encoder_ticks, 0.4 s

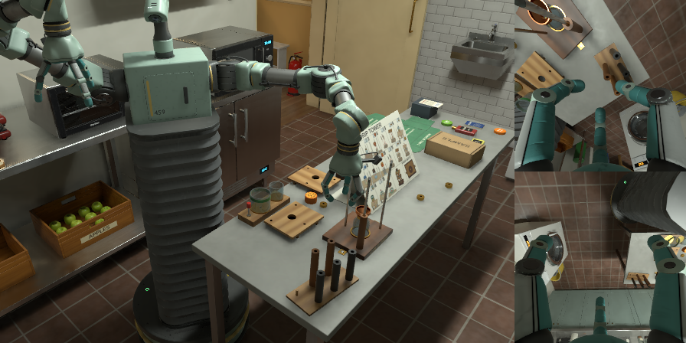R joints -29 134 68 100 -97 136 91, 365 -267 606, 0 0 -100, 0 100 0, 142, tips 0 -82 147, 71 41 147, -71 41 147. L joints 99 50 -104 68 -115 103 6, 575 426 289, 0 0 -100, 93 36 0, 52, tips 0 34 146, 30 -17 147, -29 -17 147. Torso joints 484. Base. Camera 1528 -109 1001, -83 24 -51, 28 96 -1
1719,3572,2820,3183,946,3594,3085,142,0,-82,147,71,41,147,-71,41,147,3176,2618,869,2823,744,3224,2115,52,0,34,146,30,-17,147,-29,-17,147,484,0,0,2048

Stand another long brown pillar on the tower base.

1719,3572,2820,3184,946,3594,3085,142,0,-82,147,71,41,147,-71,41,147,3059,2504,904,2759,748,3128,2215,52,0,34,147,30,-17,147,-30,-17,147,484,0,0,2048
